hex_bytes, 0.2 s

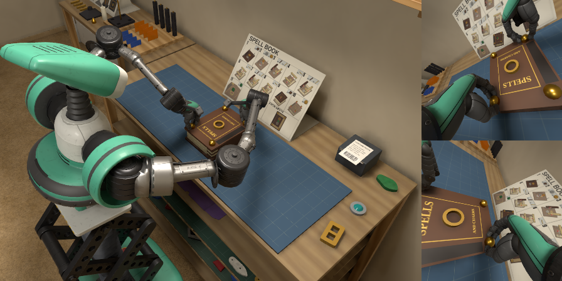R 137 991 1131, 2 100 -1, -11 1 99, 19, tips 14 30 124, 24 63 125, 6 65 125, -10 40 60, -21 40 54. L -76 990 1112, -2 100 1, -48 0 -88, 19, tips 16 -31 123, 24 -65 125, 6 -65 125, -10 -41 60, -21 -40 54. Base. Camera 1081, 0 70 72, 100 0 0

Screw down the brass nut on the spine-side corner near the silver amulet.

8027FE80A818808C18F478008008008008008008017EF7F88018067ED7FE8097F07FD7FD7FE8177F1C27F4E80080080080080080080080F7FB8017F87EE7FB8007EF800800800
